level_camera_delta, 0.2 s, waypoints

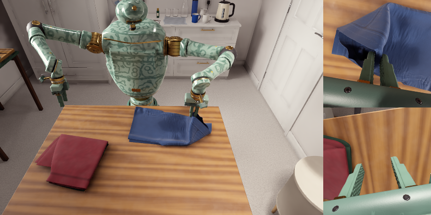R -540 713 898, -2 99 -14, -10 14 99, 51. L 165 721 803, -6 100 1, -100 -6 7, 11. Base. Camera 866, 0 64 77, 100 0 0

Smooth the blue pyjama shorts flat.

R500500500 L500500500500500500496 B500500500
